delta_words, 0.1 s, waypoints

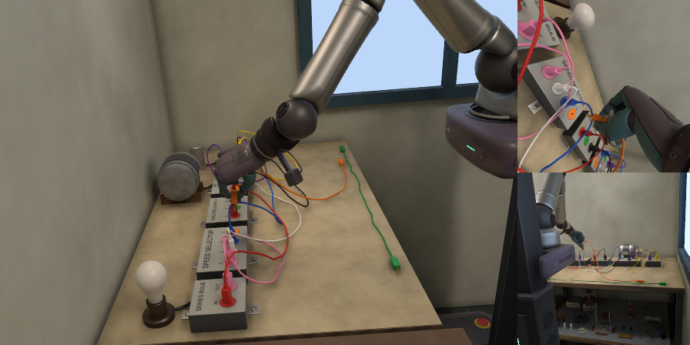R -89 440 908, -15 83 54, -97 -2 -24, 1, tips 19 34 124, 16 57 126, 7 45 62, -10 43 56, -22 42 51. Base. Camera 580, -3 40 92, 100 8 0

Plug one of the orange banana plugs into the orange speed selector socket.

R left 11 down 44 tipaway 12 ccw 2 tipleft 2 close 1t499525489i505474487m500500500r500500500l500500500 B499500500
